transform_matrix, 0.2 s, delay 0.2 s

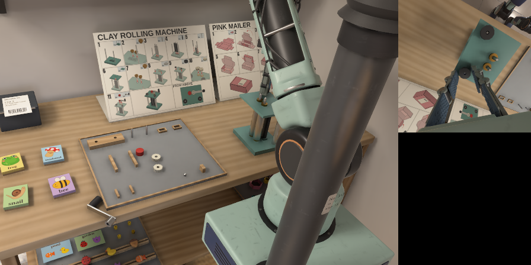R 513 -291 179, 0 0 -100, -64 77 -1, 35. Base. Camera -280 430 698, 70 -43 -57, -47 -88 9
matrix: -0.766 -0.643 0.003 0.513 -0.643 0.766 -0.005 -0.291 0.000 -0.006 -1.000 0.179; gripper: 0.035
base: 0.000 0.000 0.000

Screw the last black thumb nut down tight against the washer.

matrix: 0.051 -0.999 0.000 0.511 -0.999 -0.051 0.006 -0.290 -0.006 -0.001 -1.000 0.180
